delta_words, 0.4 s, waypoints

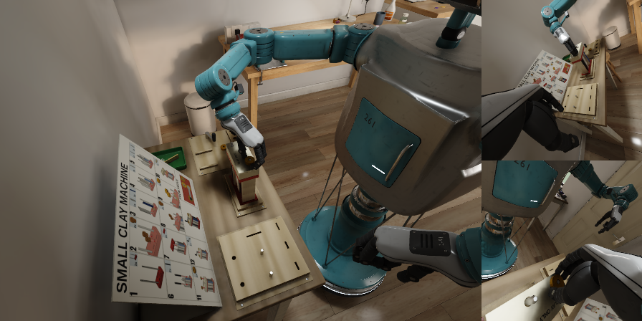R 11 472 455, -1 100 0, 71 1 -71, 26, tips 16 26 125, 23 68 125, 6 67 125. L 221 414 145, 0 100 0, 90 0 -44, 35, tips 15 -12 125, 15 -81 126, 7 -43 74. Base. Camera 667, -2 72 69, 100 3 0

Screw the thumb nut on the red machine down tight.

R right 0 ccw 8 close 18t500503499i500495500m500495500 L right 0 open 1t500500500i500500500m500500500 B500500500
